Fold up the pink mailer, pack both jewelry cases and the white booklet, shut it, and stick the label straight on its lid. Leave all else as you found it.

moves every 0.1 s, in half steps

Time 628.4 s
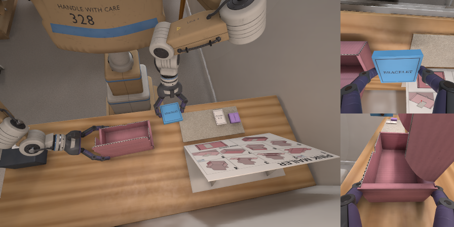C567 R444675292584553513516499401111t500436647i500564648e355607322 L507656319510591460597500525074t500547646i500456647e544559339

L373494483502506500500e364484473
L374498477
L373500472500504500500
L383502458500504500500
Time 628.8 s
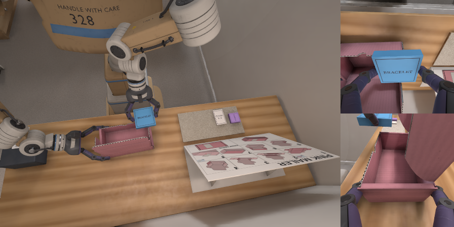C567 R444675292584553513516499401111t500436647i500564648e355607322 L481656313510591461597499522074t500547646i500456647e517558335

L395506435500504502500
L419514423
L452528428
L480540448
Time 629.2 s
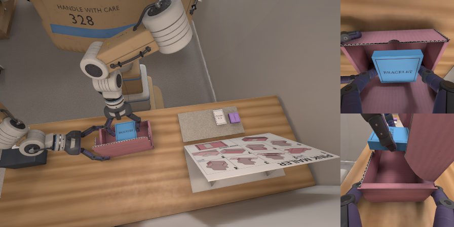C567 R444675292584553513516499401111t500436647i500564648e355607322 L465661298509592462598499521074t500547646i500456647e503565335

Rt500520502i500465503 L496548475e497556495
L503558492e509570495
L506570501e512580498
L506564503e504570503
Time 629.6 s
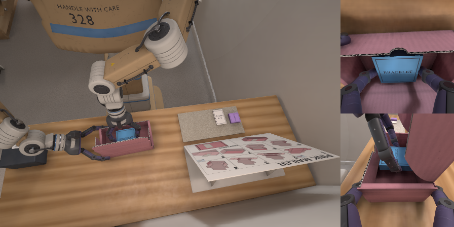C567 R444675292584553513516499401111t500436647i500563648e355607323 L465674296509592461598500521074t500547646i500456647e502579335

L506544503
L504522503
L504510503
L502504502e506512501
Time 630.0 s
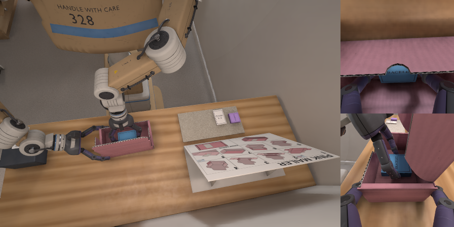C567 R444675292584553513516499401110t500436647i500563648e355607323 L465679296509592461598500521074t500547646i500456647e502585335

hold
hold
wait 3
L504496503
L506496503
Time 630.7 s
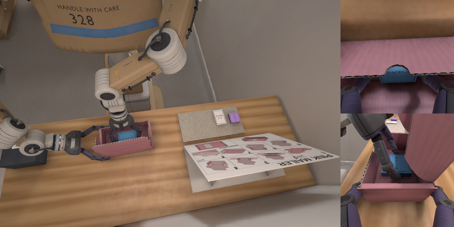C567 R444675292584553513516499401110t500436647i500563648e355607322 L465679296508592461598500521074t500547646i500456647e503586335

hold
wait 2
Lt500494500i500508500
Lt500501500i500500501
Lt500502500i500498500
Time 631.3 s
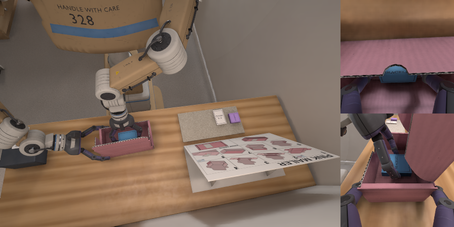C567 R444675292584553513516499401110t500436647i500563648e355607322 L466679296508592461598500521077t500548646i500455647e503586335

Lt500504500i500496500
Lt500507500i500492499
hold
Lt500502500
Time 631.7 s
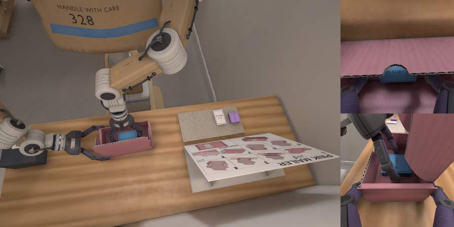C567 R444675292584553513516499401110t500436647i500563648e355607322 L466679296508592461598500521090t500555646i500448646e503586335

Li500498500
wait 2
L502496502
L502492502
L501472506
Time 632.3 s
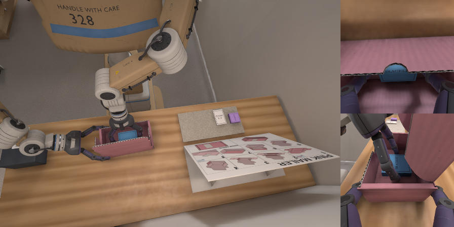C567 R444675292584553513516499401110t500436647i500563648e355607322 L466678296509592461598500521091t500554646i500446647e503586335

L500440512
L512414528e522440491
Re507500497 L535400552e533408493
L567416567e547390499
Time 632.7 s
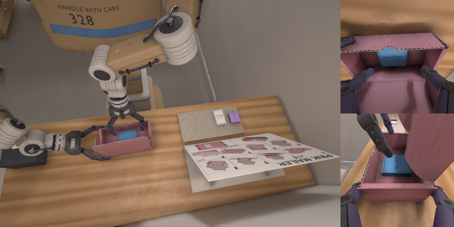C567 R444675292584553513516499401110t500436647i500563648e355607322 L470661303508591460598501520091t500554646i500446647e508573333

L603454566e570416503
L624482559e596452505
L627492554e608478508
L632496547502512498500e638494521
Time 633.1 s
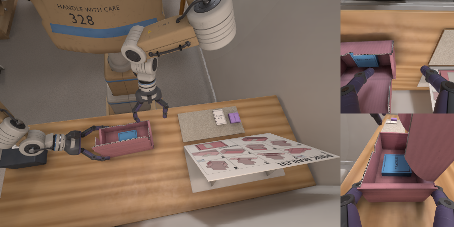C567 R444675292584553513516499401110t500436647i500563648e355607322 L494657315507591460598501520091t500554646i500446647e526560335

L638502535502536498500e688516551
L639508527502552498500e724532595
L632510520500558500500e718544638
L627510515500560500500e681544667
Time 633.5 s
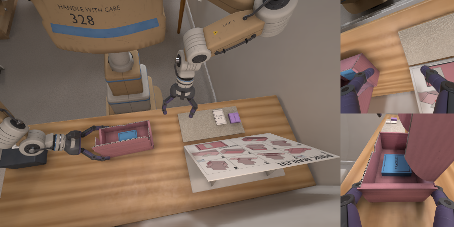C567 R444675292584553513516499401110t500436647i500563648e355607323 L522659320493592460599500483091t500554646i500446647e568566353

L629510514500564500500e636536681
L634510512500568500500e590534664
L636510513498570500500e553534629
L640510513498570500500
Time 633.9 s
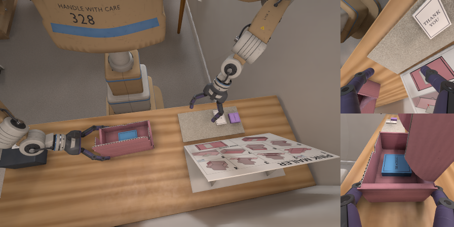C567 R444675292584553513516499401110t500436647i500563648e355607323 L549661323475591468580500439091t500554646i500447647e589573387

L642512512500572500500
L636512511500570500500
L632512512500568498500
L624510511500564498500
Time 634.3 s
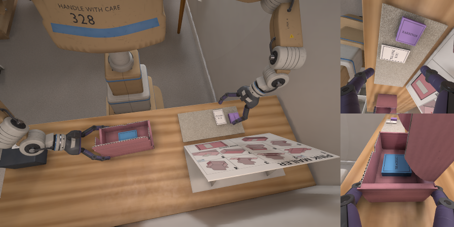C567 R444675292584553513516499401110t500436647i500563648e355607323 L578664326462591483542501409091t500554646i500447647e589574387

L604506508500554498500
L588504505500546498500e445526384
L554500502498530498500e454532416
L518496499e474522460
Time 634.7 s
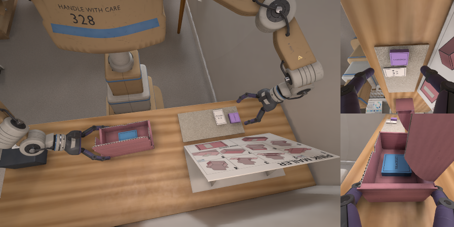C567 R444675292584553513516499401110t500436647i500563648e355607323 L594666327459591493516500401091t500554646i500447647e580577368

hold
hold
hold
hold
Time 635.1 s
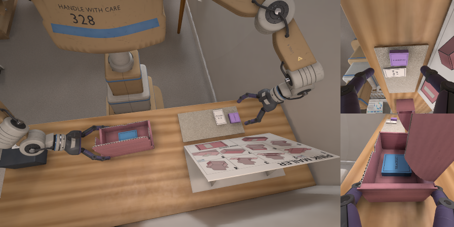C567 R444675292584553513516499401110t500436647i500563648e355607323 L594666327459591494515500401091t500554646i500447647e580578367

hold
L491496503
L490496502
hold
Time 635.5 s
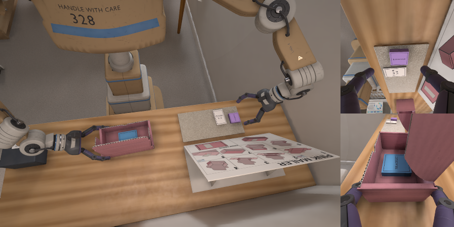C567 R444675292584553513516499401110t500436647i500563648e355607323 L593666327460591494515500401091t500554646i500447647e580578367

hold
hold
L492510497500502498500t500490500i500510500
L485524494t500488500i500512500e485528481
L479532495t500490500i500512500
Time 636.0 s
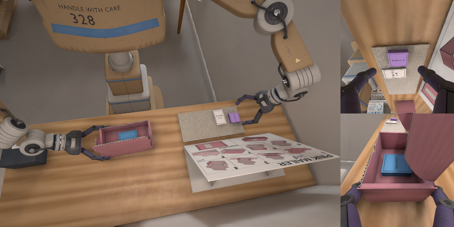C567 R444675292584553513516499401110t500436647i500563648e355607323 L591668326460591494514500401076t500546646i500454647e579580366

L478534499t500495500i500505500
L482534501t500497500i500504500
L488530500t500505500i500506500
L494522501t500490498i500523496
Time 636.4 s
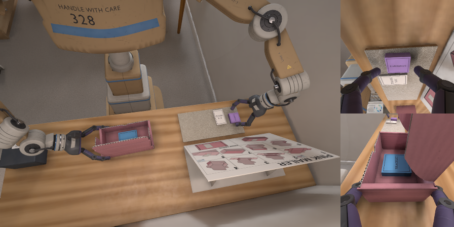C567 R444675292584553513516499401110t500436647i500563648e355607323 L588676325460591495514500401065t500542646i500461647e578585365

L496514501t500493499i500508499
Lt500498500i500495501
Li500487502
L497496504i500491501
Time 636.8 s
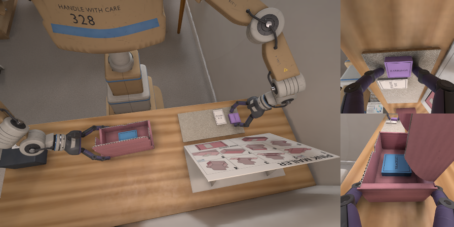C567 R444675292584553513516499401110t500436647i500563648e355607323 L588678325460592494514500401057t500538646i500464647e578587365

hold
Li500499500
hold
Lt500489500i500511500
Lt500496499i500505499
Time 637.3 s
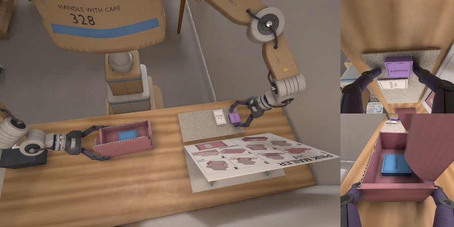C567 R444675292584553513516499401110t500436647i500563648e355607323 L588678325460592494514500401058t500537646i500463647e578587365

Lt500497500i500504500
Lt500495500i500505500
Lt500495499i500506499
Lt500496500i500504500
